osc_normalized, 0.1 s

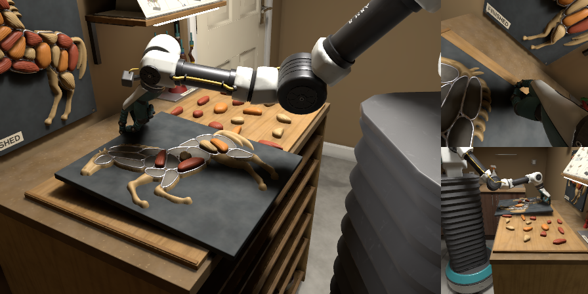R 543 -440 56, -15 9 -98, 84 -52 -18, 0, tips 32 78 95, 29 109 121, 5 40 64, -10 38 59, -22 37 54. Base. Camera 363 401 471, -1 -88 -47, -100 2 -1

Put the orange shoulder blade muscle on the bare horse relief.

[-0.023, 0.017, 0.000, 0.000, 0.000, 0.000, 1.00, 0.000, 0.000, 0.000, 0.000, 0.000, 0.000, 0.000, 0.000, 0.000, 0.000, 0.000, 0.000, 0.000, 0.000, 0.000, 0.000, 0.000, 0.000]
